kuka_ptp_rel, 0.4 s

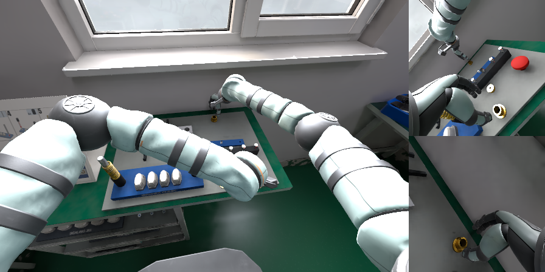R joints 76 36 -61 53 77 -58 39, 706 -166 67, 0 1 -100, 97 23 0, 42, tips 13 12 105, 21 67 105, 6 67 105. L joints 102 9 -90 104 88 -109 153, 376 -131 99, 1 0 -100, -100 4 -1, 41, tips 13 -12 105, 20 -66 106, 6 -66 105. Torso joints 230. Base. Head -9 41. Camera 151 -16 551, 64 -12 -76, -16 -99 2

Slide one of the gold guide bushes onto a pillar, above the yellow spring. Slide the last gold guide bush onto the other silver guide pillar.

R: PTP_REL {A1 -0.11, A2 -0.03, A3 0.02, A4 -0.13, A5 -0.02, A6 0.18, A7 -0.18}
R: GRIP(42.0)
L: PTP_REL {A1 -2.76, A2 -2.27, A3 -2.48, A4 -2.77, A5 -3.66, A6 1.46, A7 0.08}
L: GRIP(42.0)
